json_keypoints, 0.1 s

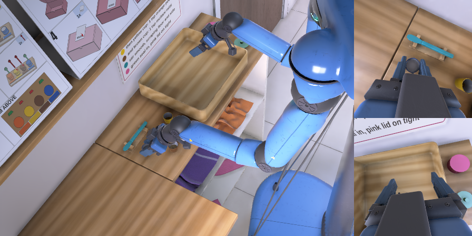R 495 -367 116, 60 -22 -77, -34 -94 0, 94. L 611 75 26, 64 -5 -76, -8 -100 0, 36. Base. Camera 139 1037 1554, 20 -57 -79, -97 -21 -10
{"right": {"points": [422.2, -340.5, 208.0, 514.0, -313.1, 116.0, 475.3, -420.3, 116.0]}, "left": {"points": [534.2, 81.3, 117.7, 609.0, 47.0, 26.1, 613.6, 102.4, 26.0]}, "base": [0.0, 0.0, 0.000]}

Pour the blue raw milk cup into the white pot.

{"left": {"points": [532.7, 80.1, 126.5, 607.6, 47.8, 34.7, 611.9, 99.3, 34.7]}, "base": [0.2, 0.2, 0.000]}
